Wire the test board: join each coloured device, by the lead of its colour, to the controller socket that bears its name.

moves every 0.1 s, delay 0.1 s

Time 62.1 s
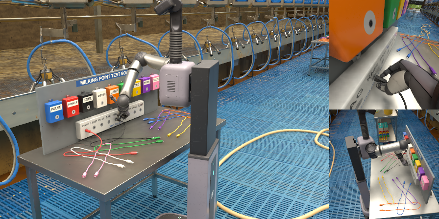C518 R430665725442578523559521578007t509527604i513554606m505538553r492536547e468575739

R513501492500497500500
hold
R504500497t502499500i500500499m500500503r500499503
Rm500499506r500499504
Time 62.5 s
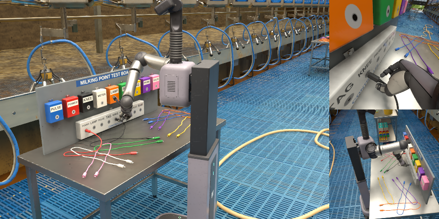C518 R434666723441578521557521580009t509525604i513556606m505538553r492536547e468575739

Rm500499504r500499504
Rt502499501m500498504r500499505
Rt502502501i500497500m500500505r500499505
R500501498t501503501i500496500
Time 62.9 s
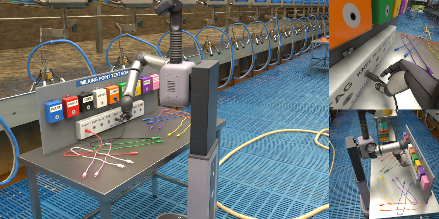C518 R434666723441578521557521580009t512524604i513556605m505536559r492534553e468575739

R500502498t500504500i500496500
Rt500505500i500496500
Rt500505500i500496500
R500500500t500505500i500496500
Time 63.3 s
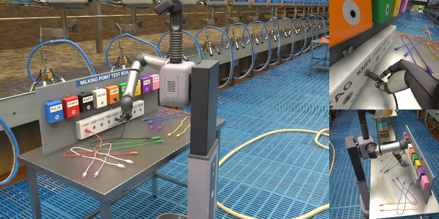C518 R434667723441578522557521579003t512529605i513551605m505537562r492534555e467575738

Rt500505500i500495500
Rt500500499i500495500
Rt501503499i501498499
Rt501508497i501494497m500500498r500500498
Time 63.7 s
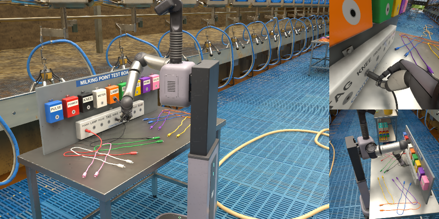C518 R434667723441578522557521580000t512530605i513547606m505537562r492534555e467575738

Rm500500497
R499499499i501494498r500500497
Rm500500497
Rr500500498
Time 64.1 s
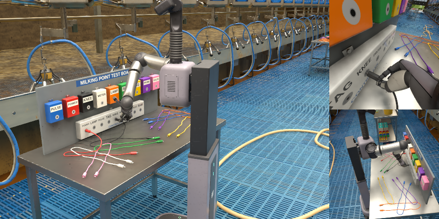C518 R434667723442578521557521579000t512532604i513548605m505537559r492534552e467575738

Rt501507498m500500497r500500498
Ri501493498r500500498
Rr500500498
R502499499t501503499i501496499m500500501r499500500
R503498498t501496500i500503499m500499503r500500503
R502497499t500492500i499507500m500499504r500499505
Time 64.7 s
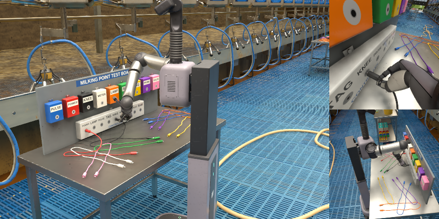C518 R434666723441578522557521580000t512532604i514548606m505537557r491534550e467575738

Rt500492500i499508500r500500505
R500498500i499505500m500500502
Rm500500502
Rt500499500
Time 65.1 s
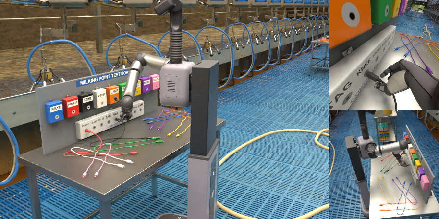C518 R434666723441578521557521580009t512524604i513555605m506536561r491534556e468575739

hold
R500499499
Rt500504500i500497500
Rt500505500
R499500499i500496500
Rt500504500i500496500
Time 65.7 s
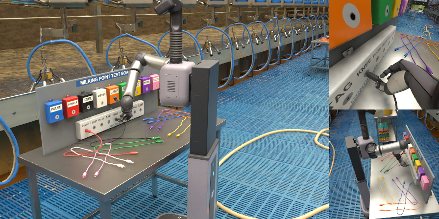C518 R434666723441578522557521580004t513527604i513552605m506536562r491534556e468575739

Rt500504500
Rt500504500i500496500
Rt500504500i500496500
Rt500499500i501496500
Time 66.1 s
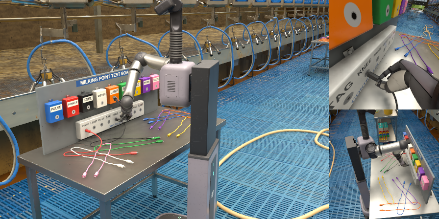C518 R434666723441578521557521580000t513531605i513549606m506536562r491534556e468575738

Rt500503499i500497499r500500499
Rt501504498m500500498r500500498
Rt501507498i501496498r500500497
Rm500500497
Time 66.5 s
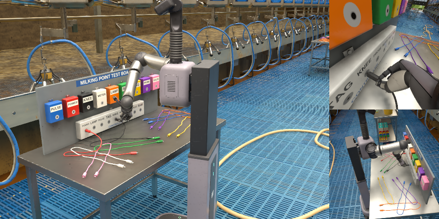C518 R434666723441578521557521580000t513531604i513548605m506536561r491534553e468575738

R500499500t500505499r500500498
Rm500500498r500501498
Rm500500498
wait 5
R499499500t501508498i501492498m500501499r500500499
Rt501509497i501491497m500500498r500500498
R498498501t501510497i501490497m500500497
